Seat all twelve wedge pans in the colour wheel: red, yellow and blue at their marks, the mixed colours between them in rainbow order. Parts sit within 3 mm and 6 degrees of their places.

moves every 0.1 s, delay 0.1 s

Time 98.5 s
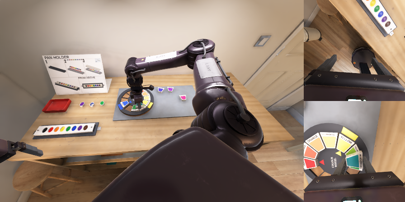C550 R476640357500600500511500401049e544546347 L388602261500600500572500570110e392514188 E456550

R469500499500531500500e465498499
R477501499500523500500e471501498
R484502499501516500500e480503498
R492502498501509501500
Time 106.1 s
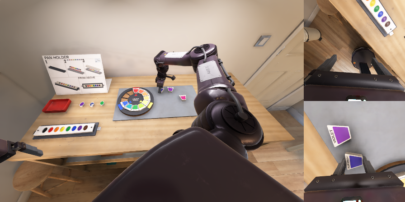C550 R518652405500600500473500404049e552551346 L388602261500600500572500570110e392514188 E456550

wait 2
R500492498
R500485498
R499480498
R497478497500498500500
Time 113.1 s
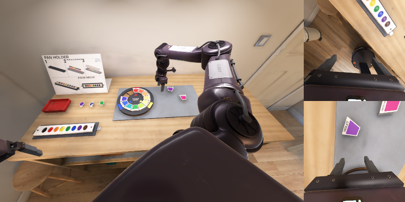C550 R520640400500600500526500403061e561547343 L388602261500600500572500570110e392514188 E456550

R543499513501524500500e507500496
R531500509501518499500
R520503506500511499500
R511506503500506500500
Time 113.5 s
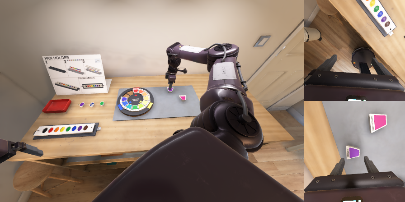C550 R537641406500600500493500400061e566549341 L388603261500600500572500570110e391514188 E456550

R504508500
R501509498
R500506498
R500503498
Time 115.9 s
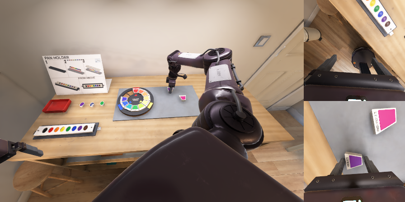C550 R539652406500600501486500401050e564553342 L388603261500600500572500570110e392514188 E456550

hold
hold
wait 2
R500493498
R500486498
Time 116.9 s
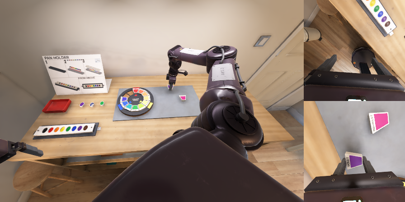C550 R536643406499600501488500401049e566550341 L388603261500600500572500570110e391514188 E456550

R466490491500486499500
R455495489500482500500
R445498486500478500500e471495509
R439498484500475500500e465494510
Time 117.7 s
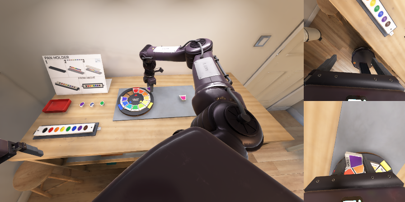C550 R489640395500600500553500415049e540546347 L388603261500600500572500570110e392514188 E456550

R437499484500475501500
R438499485500475500500
R444499485500477500500
R452499487501481500500
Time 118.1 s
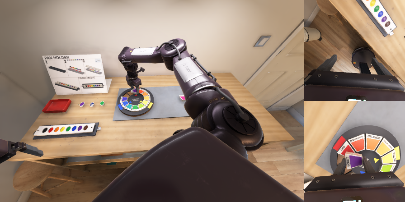C550 R462641388500600499581499441049e517547344 L388603261500600500572500570110e392514188 E456550

R463500490501485501500
R475502492500489501500
R488502496500494500500
R496502498
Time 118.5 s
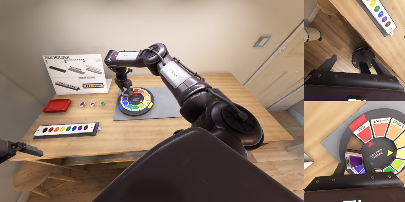C550 R449641386500600500590500456049e504549339 L388603261500600500572500570110e393514188 E456550

hold
hold
hold
hold
hold
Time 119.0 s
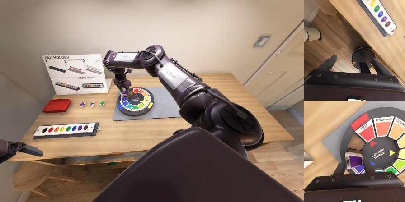C550 R449642386500600500590500456049e504550339 L388603261500600500572500570110e392514188 E456550

hold
R504500498
hold
hold
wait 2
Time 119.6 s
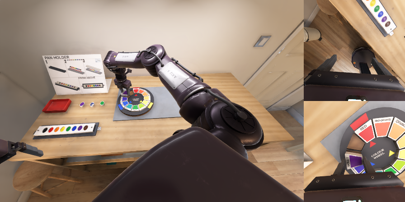C550 R449642386500600500590500456049e505550339 L388603261500600500572500570110e392514188 E456550

R502501498
R502504498
R502506499
R502507499
R502507498
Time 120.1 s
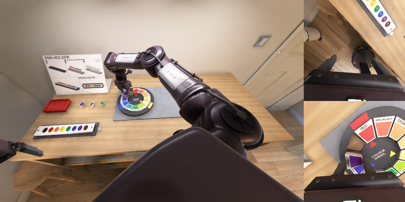C550 R449645386500600500590500456049e504552339 L388603261500600500572500570110e392514188 E456550

R502506498
R502506498
R502505498
hold
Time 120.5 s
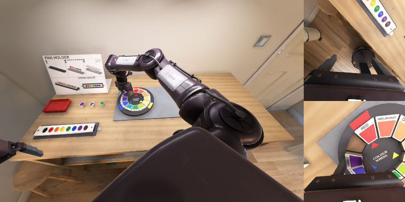C550 R450648386500600500590500456049e503553339 L388603261500600500572500570110e392514188 E456550

hold
R501500498500499500512
hold
R502500498
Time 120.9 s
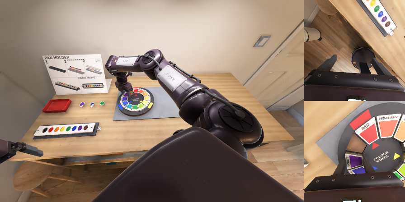C550 R449648386500600500590500457049e503554339 L388603261500600500572500570110e392514188 E456550

hold
R502498498
R502493498
R502488498
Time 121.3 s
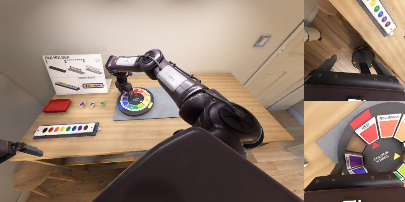C550 R450647386500600500590500457061e504553339 L388603261500600500572500570110e392514188 E456550

R503484498
R505484499500501500500
R513488499500504500500
R523492498500506500500e523490510
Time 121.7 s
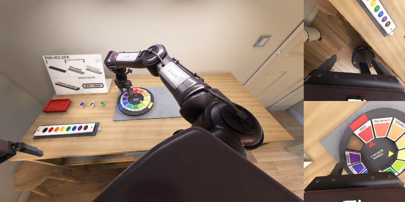C550 R451642386500600500590500456061e506550340 L388603261500600500572500570110e392514188 E456550

R536496497500509500500e537490513
R547498497500511500500
R556499498500514500500
R561500498500516500500
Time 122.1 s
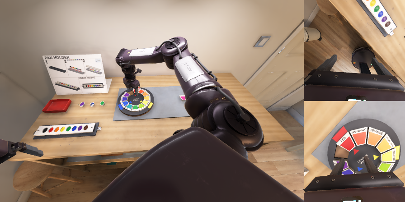C550 R471641385500600500580500440061e530545346 L388603261500600500572500570110e392514188 E456550

R563500497500516500500
R564500496499516500500
R563499497499516500500
R562499497500516500500
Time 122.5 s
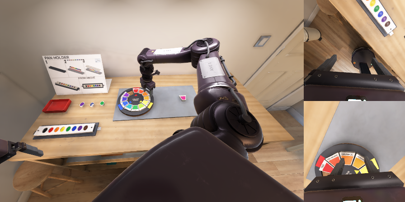C550 R499641384500600500562500422061e557546344 L388603261500600500572500570110e392514188 E456550

R563499497500516500500
R563499497500516500500
R563499496500516500500
R563500496499517499500
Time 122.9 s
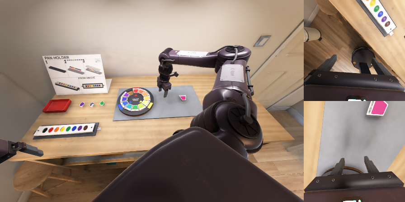C550 R527641383499600500541501409061e579550334 L388603261500600500572500570110e392514188 E456550

R562499497500516499500
R559499498500515500500
R551499497500513500500
R540500497500511500500
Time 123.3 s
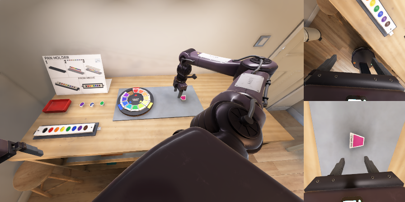C550 R553641383499600500519500402061e592554323 L387603261500600500572500570110e391514189 E456550

R528502498500508499500
R517505499500504499500
R508508499500502500500
R503509498
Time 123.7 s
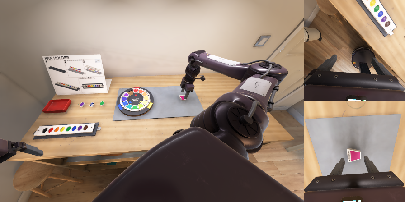C550 R561643383500600500511500401061e594555320 L387603261500600500572500570110e391514189 E456550

R500507498
R499505499
hold
R500500498
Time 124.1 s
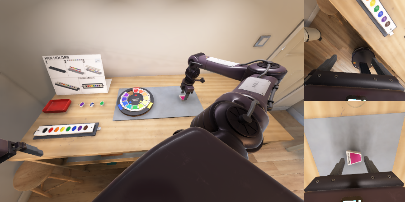C550 R562646383500600500510500401061e594555321 L387603261500600500572500570110e391514189 E456550

hold
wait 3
R499499499
R498498499
R498498499
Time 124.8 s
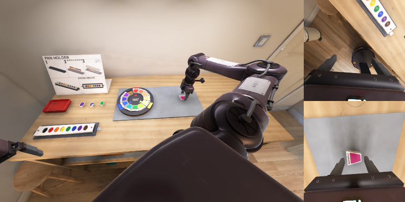C550 R561646383500600500510500401061e594555321 L387603261500600500572500570110e391514189 E456550

hold
hold
R500505499500501500500
R501510499500502500500
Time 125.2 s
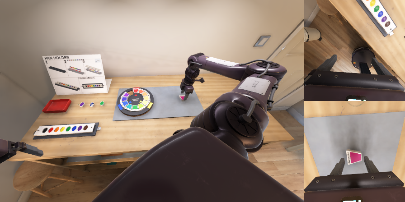C550 R561647383500600500510500400061e594555321 L387603261500600500572500570110e391514189 E456550

R501513499
R500512499501501500500
R500507498
hold
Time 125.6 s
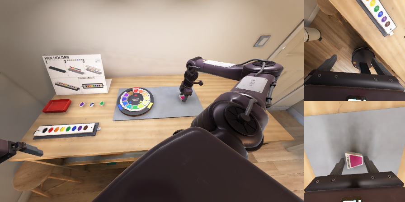C550 R561652383500600500508500400061e593554322 L387603261500600500572500570110e391514188 E456550

R500499499500500500500
R500499499500500500475
hold
hold
hold
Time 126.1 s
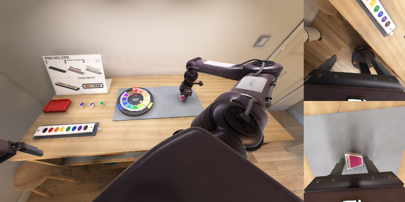C550 R561653383500600500508500400061e593554322 L387603261500600500572500570110e391514189 E456550

hold
hold
hold
hold
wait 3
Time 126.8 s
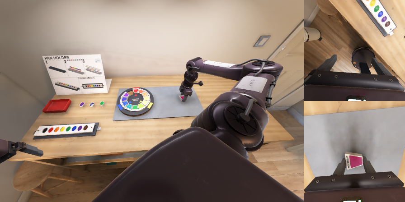C550 R561652383500600500508500400049e593554322 L387603261500600500572500570110e391514189 E456550

hold
R500492499
R500485499
R499481498
R497479498
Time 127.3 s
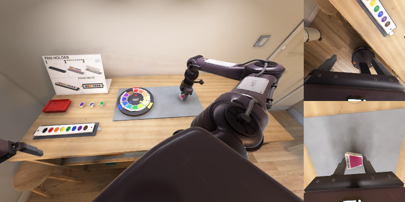C550 R561647383500600500508500400049e594555321 L387603261500600500572500570110e391514188 E456550

R489480500500498500500
R479484501500497500500
R465490503500495500500
R454495504500493500500
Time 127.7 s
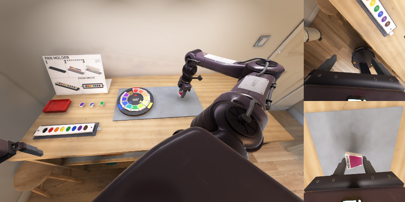C550 R552641384500600500513500401049e591553325 L387603261500600500572500570110e391514189 E456550

R444498505500492500500
R439499505500492500500e461490531 Le500500501
R436498505500491500500e456488530
R436497506501491500500
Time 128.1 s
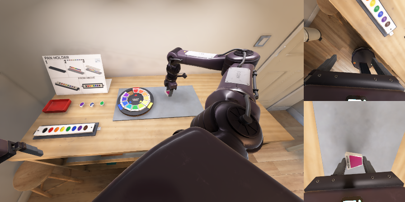C550 R525640387500600500525500403049e575549337 L387603261500600500572500570110e392514188 E456550

R437499505500491500500
R437498506500491500500
R436498506501491500500
R436499505501491501500
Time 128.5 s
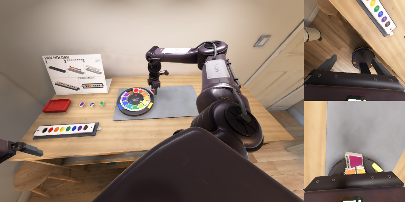C550 R497641390501600500539500408049e551547346 L388603261500600500572500570110e392514188 E456550

R436498505500491501500
R438498505501491500500e429500498
R442498505501492500500
R450498505501493500500
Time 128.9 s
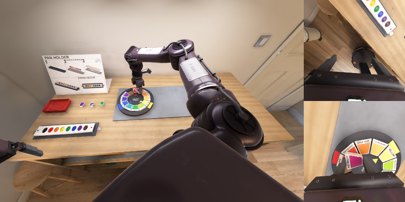C550 R469640393500600500551500414049e522548345 L388602261500600500572500570110e392514188 E456550

R463501502501495500500
R476501501501496501500
R488501500
R497501499
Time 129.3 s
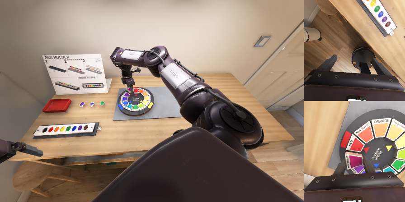C550 R457641394500600500556500417049e506552340 L388603261500600500572500570110e393514188 E456550

R501501498
hold
hold
hold
hold
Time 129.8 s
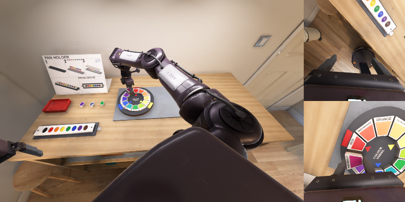C550 R456642394500600500556500417049e505553339 L388602261500600500572500570110e392514188 E456550

R503499497
R504499497
R504499497
hold
hold
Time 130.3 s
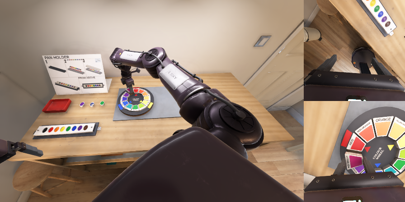C550 R456642394500600500556500417049e506552340 L388602261500600500572500570110e392514188 E456550

R502502498
R503504497
R503507497
R502509498
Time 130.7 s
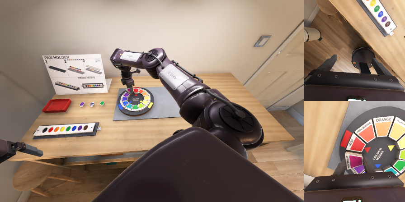C550 R457643394500600500556500417049e506553340 L388602261500600500572500570110e392514188 E456550

R502508498
R502506498
R501505497
R502505497
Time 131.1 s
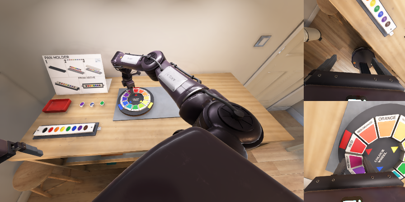C550 R457647394500600500556500417049e504556339 L388602261500600500572500570110e392514188 E456550

hold
hold
R502500498
hold
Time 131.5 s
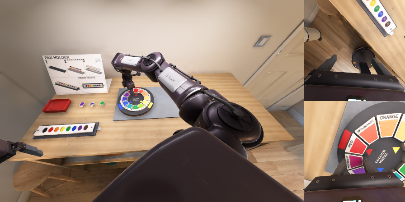C550 R457648394500600500556500417049e504556339 L388602261500600500572500570110e392514188 E456550

hold
R502500498500500500512
hold
hold
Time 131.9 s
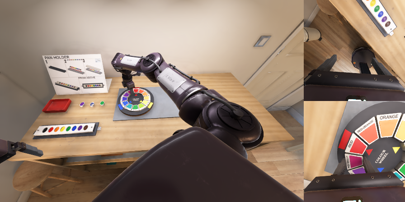C550 R457648394500600500556500417049e503557339 L388602261500600500572500570110e392514188 E456550

hold
hold
hold
hold
R502494497
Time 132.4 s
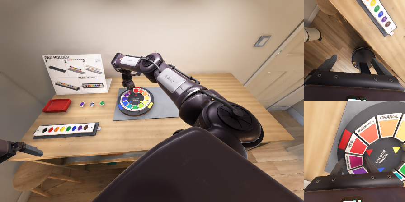C550 R457649394500600500556500417061e503557338 L388602261500600500572500570110e392514188 E456550

R502488497
R504481497
R506476494501500500509
R512473489503500501500
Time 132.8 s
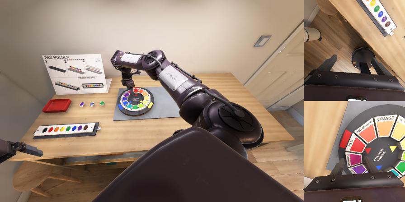C550 R457644394500600500556500417061e506553340 L388602261500600500572500570110e393514188 E456550

R517470485504500503521
R522468482506500505500
R525469478507500505500
R527469475507500505513e555487500
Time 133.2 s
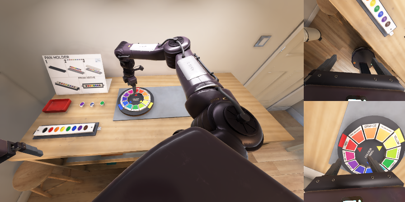C550 R464631389496600507556509417082e529544346 L388602261500600500572500570110e392514188 E456550

R529467472508500506500e557482493
R531468471509500506511e556488489
R530471472508499505500e551498487
R525475477507499504504
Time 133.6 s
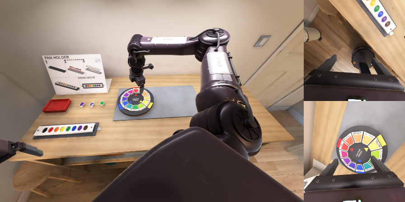C550 R478615376485596523554527420106e562538342 L388603261500600500572500570110e392514188 E456550

R518482483505500503500
R511488490
R504495495500500500500
hold
